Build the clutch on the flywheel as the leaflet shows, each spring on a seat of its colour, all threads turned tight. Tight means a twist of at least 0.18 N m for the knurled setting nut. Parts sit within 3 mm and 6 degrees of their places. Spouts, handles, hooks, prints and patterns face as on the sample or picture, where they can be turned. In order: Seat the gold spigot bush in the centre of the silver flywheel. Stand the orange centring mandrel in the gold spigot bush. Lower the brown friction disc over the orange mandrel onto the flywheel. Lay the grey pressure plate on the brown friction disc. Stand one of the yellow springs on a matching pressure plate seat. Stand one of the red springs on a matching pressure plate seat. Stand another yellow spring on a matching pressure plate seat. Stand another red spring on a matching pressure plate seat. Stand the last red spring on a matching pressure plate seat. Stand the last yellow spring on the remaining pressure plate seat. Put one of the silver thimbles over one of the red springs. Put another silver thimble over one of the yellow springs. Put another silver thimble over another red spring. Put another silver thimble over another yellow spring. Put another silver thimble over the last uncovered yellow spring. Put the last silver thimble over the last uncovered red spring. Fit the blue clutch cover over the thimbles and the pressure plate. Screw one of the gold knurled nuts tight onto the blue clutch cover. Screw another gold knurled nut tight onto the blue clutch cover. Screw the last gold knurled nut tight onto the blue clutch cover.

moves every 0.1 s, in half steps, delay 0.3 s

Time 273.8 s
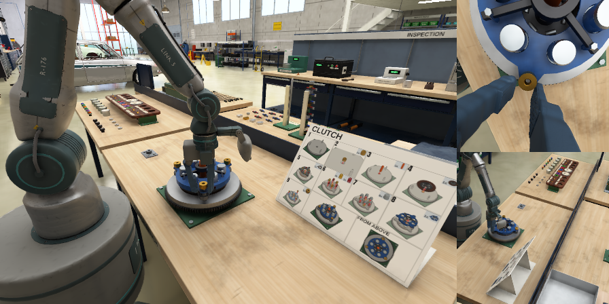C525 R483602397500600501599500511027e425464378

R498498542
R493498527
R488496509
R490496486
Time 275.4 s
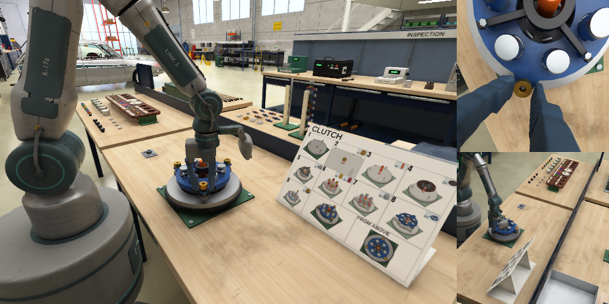C525 R483602400499600500599501512029e427464381

R495496466
R498498457
R500498458
R505498474
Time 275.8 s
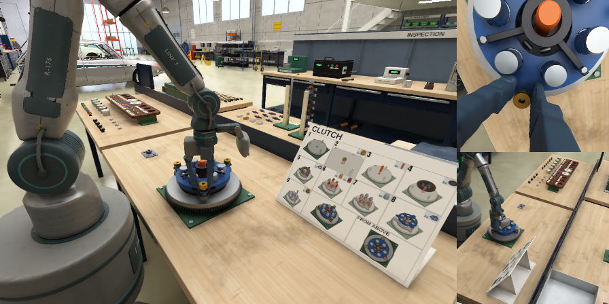C525 R482602404500600500599500512027e426464381

R513498494
R511498517
R504498531
R498498542
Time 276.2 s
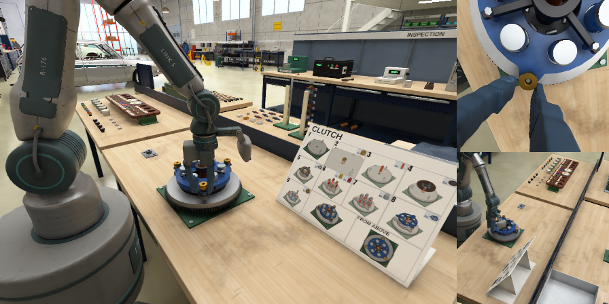C525 R483602396500600501599500511027e426464378

R498498542
R493498527
R488498509
R490496486
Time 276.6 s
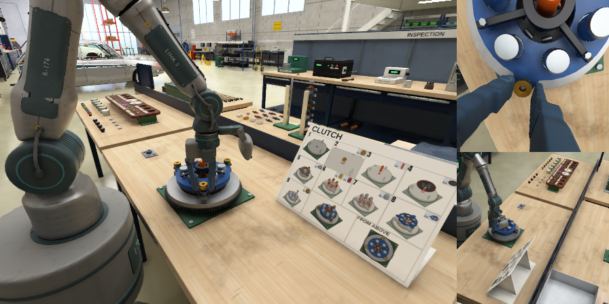C525 R483602401499600500599501512029e427464381

R495496466
R498498457
R500498458
R507498475
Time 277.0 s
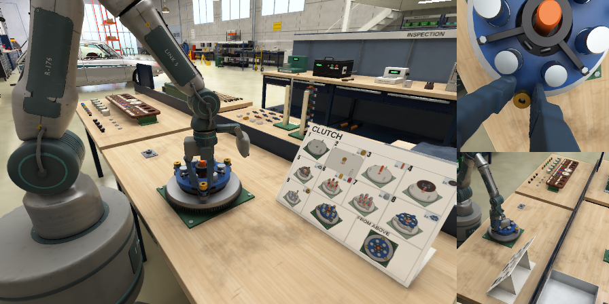C525 R482602404500600500599500512027e426464381

R511498493
R511498517
R504498531
R500498542
